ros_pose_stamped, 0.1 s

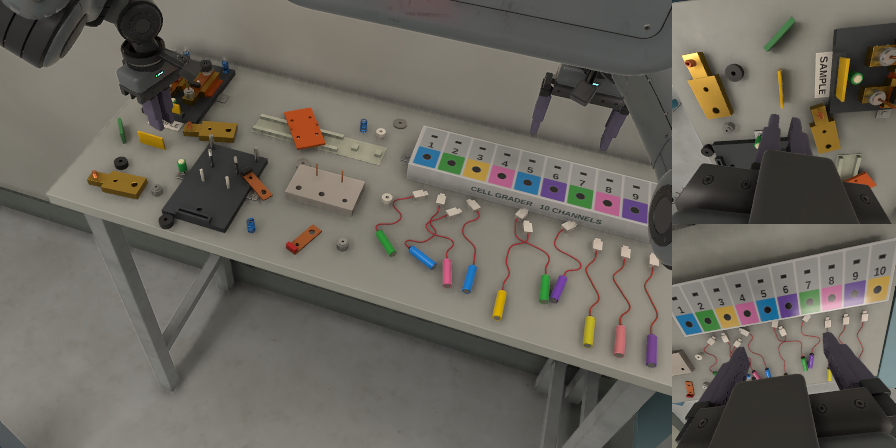R 366 -154 185, 0 0 -100, 0 -100 0, 94. L 275 524 76, 0 0 -100, 96 -27 0, 14. Base. Camera -435 -39 819, 61 20 -77, 33 -94 2
right_pose: {position: {x: 0.3664, y: -0.1538, z: 0.1851}, orientation: {x: -1.000, y: 0.000, z: 0.000, w: 0.000}}
right_gripper: {position: 0.0940}
left_pose: {position: {x: 0.2751, y: 0.5238, z: 0.0764}, orientation: {x: 0.797, y: 0.604, z: -0.001, w: 0.000}}
left_gripper: {position: 0.0140}
base: {forward: 0.0000, left: 0.0000, turn_left: 0.000}

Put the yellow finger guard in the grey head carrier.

right_pose: {position: {x: 0.3667, y: -0.1538, z: 0.1851}, orientation: {x: -1.000, y: 0.000, z: 0.000, w: 0.000}}
left_pose: {position: {x: 0.2739, y: 0.5505, z: 0.0665}, orientation: {x: 0.730, y: 0.683, z: 0.000, w: -0.001}}
base: {forward: 0.0000, left: 0.0002, turn_left: 0.000}
